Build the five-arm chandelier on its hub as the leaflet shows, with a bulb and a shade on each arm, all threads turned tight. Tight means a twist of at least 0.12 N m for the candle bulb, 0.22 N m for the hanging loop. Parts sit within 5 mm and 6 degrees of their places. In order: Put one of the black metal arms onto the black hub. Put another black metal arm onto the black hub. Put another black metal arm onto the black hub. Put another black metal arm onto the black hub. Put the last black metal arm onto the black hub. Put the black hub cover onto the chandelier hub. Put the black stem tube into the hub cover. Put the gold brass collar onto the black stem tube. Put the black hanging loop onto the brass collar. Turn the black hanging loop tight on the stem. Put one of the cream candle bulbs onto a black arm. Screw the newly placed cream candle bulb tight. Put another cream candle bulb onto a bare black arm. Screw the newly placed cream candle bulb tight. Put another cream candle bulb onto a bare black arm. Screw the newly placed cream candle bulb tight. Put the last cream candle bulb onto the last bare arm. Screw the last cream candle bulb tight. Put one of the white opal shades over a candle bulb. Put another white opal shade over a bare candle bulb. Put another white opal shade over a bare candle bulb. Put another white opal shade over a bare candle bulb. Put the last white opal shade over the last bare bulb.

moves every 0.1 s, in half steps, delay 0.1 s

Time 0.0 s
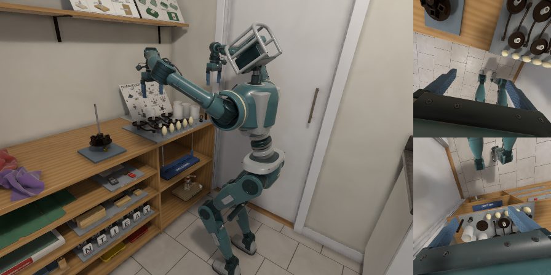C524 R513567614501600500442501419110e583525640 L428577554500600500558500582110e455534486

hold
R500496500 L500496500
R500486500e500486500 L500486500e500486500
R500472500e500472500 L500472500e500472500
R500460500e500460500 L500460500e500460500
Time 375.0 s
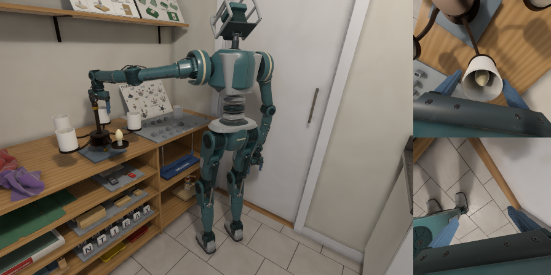C524 R603738624500600500588500547110e610608622 L343610576500600500404500527088e409548540

L500468500
L500444500
L502434501500502500500
L514444513500508500500
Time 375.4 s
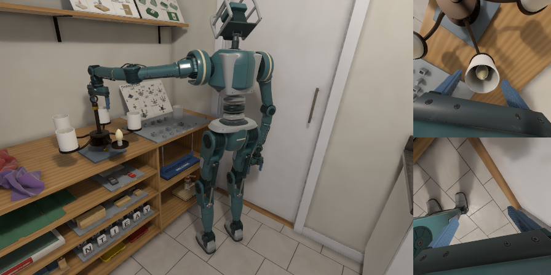C524 R603738624500600500588500547110e610608622 L343600576500600500404500527088e408544539

L528466529500514500500
L551486556500520500500
L571502574500526500500
L584514588500528500500
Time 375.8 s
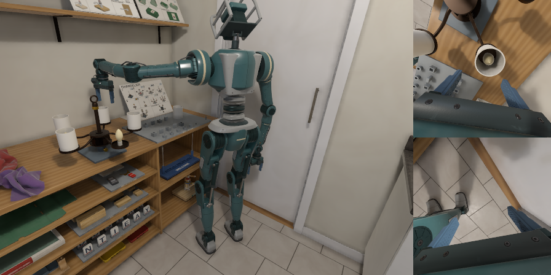C524 R603738624500600500588500547110e610608622 L353596587499600500409499541088e409544536

L585520590499528497500
L588522594499528497500
L589522592500528500500
L587522591500528500500
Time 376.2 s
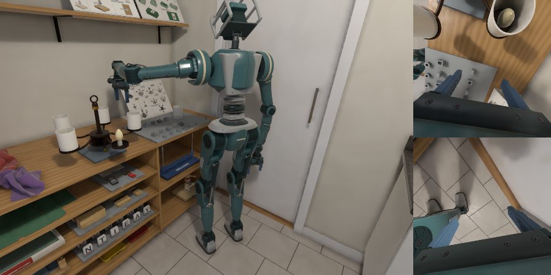C524 R603738624500600500588500547110e610608622 L371600606499600499419500558088e408547541

L589522592501528498500
L586520593501528498500
L589522592500528500500
L587522591500528500500
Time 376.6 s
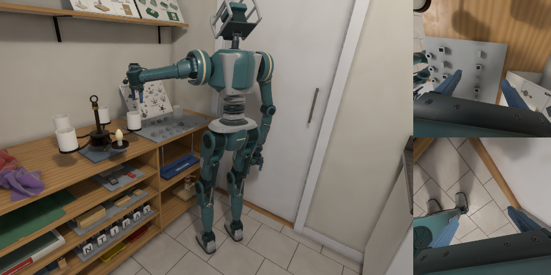C524 R603738624500600500588500547110e610608622 L390605626500600499433500574088e408553554

L589520592501528498500
L589520592500528500500
L587522591502528501500
L586522593502528501500
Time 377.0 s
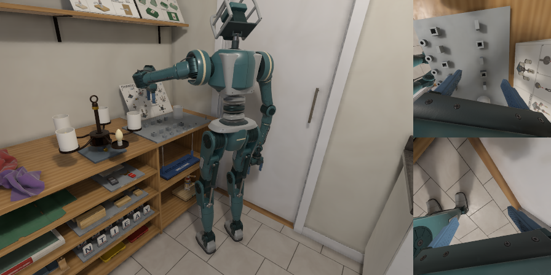C524 R603738624500600500588500547110e610608622 L408609645500600499449500586088e412558571

L588520594500528500500
L589520592500528500500
L587520591502528501500
L587522591503528499500
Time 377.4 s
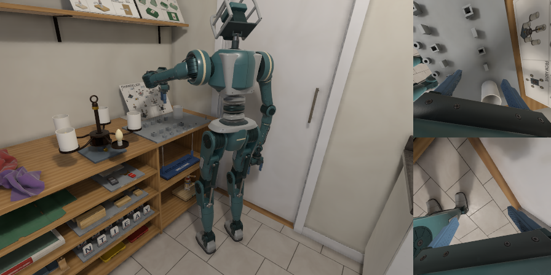C524 R603738624500600500588500547110e610608622 L427614665500600499468500595088e422560591

L585524590501528498500
L580528583500526500500
L570530572502524501500
L546528547502518501500
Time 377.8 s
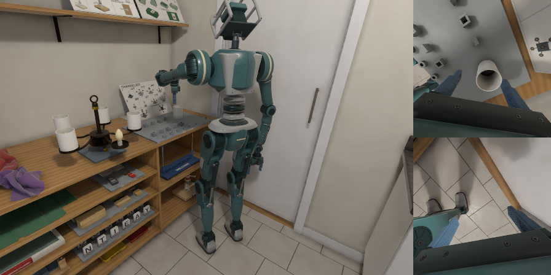C524 R603738624500600500588500547110e610608622 L444620683500600499487501599088e438560609

L522524524502512501500
L506516510
L503508504
hold
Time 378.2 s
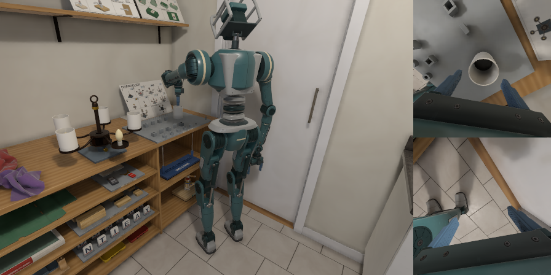C524 R603738624500600500588500547110e610608622 L447623687500600500492500600088e442561613

hold
hold
L496512503
L494524504
L494542504
